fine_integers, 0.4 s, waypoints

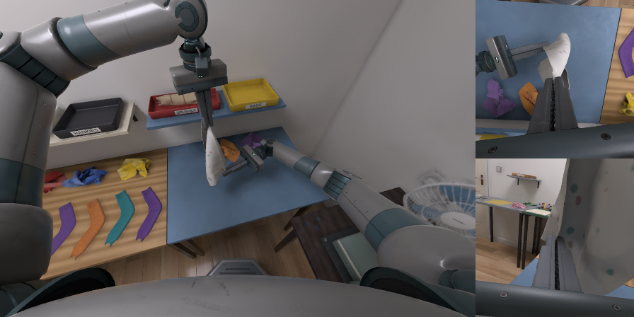R 508 56 230, -53 84 -3, 84 54 0, 2. L 533 93 483, -1 0 -100, -44 90 1, 3. Base. Head 0 52. Camera 133 0 807, 62 0 -79, 0 -100 0
50819,5648,22983,-8008,-14520,-7730,191,53303,9341,48263,7158,-30544,-72,292,0,0,0,-14,9018

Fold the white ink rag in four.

50871,5717,23157,-8076,-14531,-7680,0,53323,9271,48282,7271,-30526,-70,556,12,38,-6,-14,9007
